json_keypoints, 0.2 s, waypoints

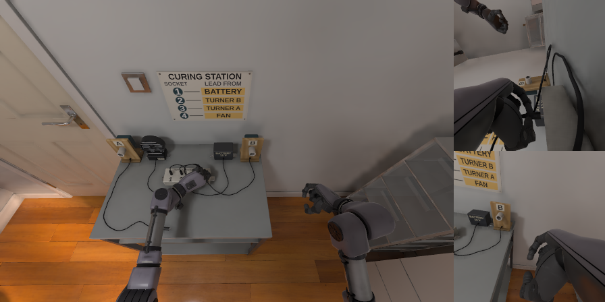R 456 -277 979, 3 41 -91, 96 -27 -9, 11, tips 15 28 108, 23 65 110, 5 43 74, -11 40 66, -27 37 60. L 648 116 870, 92 -14 -37, 0 94 -34, 0, tips 13 -35 108, 22 -55 110, 5 -45 63, -12 -44 55, -28 -40 50. Base. Head 0 54. Camera 233 0 1603, 58 0 -81, 0 -100 0
{"right": {"points": [452.7, -326.4, 1088.3, 441.1, -273.2, 980.2, 471.0, -281.6, 977.4], "thumb": [15.4, 27.9, 108.1], "index": [22.5, 64.7, 109.5], "middle": [5.0, 43.4, 74.0], "ring": [-11.3, 40.0, 66.2], "little": [-27.0, 37.4, 59.7]}, "left": {"points": [537.3, 132.9, 913.9, 647.7, 125.9, 866.1, 647.6, 107.1, 873.0], "thumb": [13.2, -35.5, 108.1], "index": [21.6, -55.1, 109.8], "middle": [5.0, -44.7, 62.9], "ring": [-11.8, -43.5, 55.4], "little": [-27.7, -40.1, 50.4]}, "base": [0.0, 0.0, 0.000], "head": [0.001, 0.949]}

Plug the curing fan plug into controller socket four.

{"right": {"points": [452.3, -326.1, 1088.2, 440.8, -272.9, 980.1, 470.5, -281.2, 977.3], "thumb": [15.5, 27.9, 108.0], "index": [22.3, 64.8, 109.5], "middle": [5.0, 43.4, 74.1], "ring": [-11.6, 40.0, 66.3], "little": [-27.3, 37.4, 59.8]}, "left": {"points": [534.8, 135.4, 905.6, 644.6, 128.2, 856.8, 644.7, 109.4, 863.8], "thumb": [18.0, -51.4, 99.7], "index": [20.6, -39.0, 99.3], "middle": [5.0, -44.3, 63.2], "ring": [-11.6, -42.6, 55.4], "little": [-27.5, -40.2, 50.3]}, "base": [0.0, 0.5, 0.000], "head": [-0.001, 0.949]}
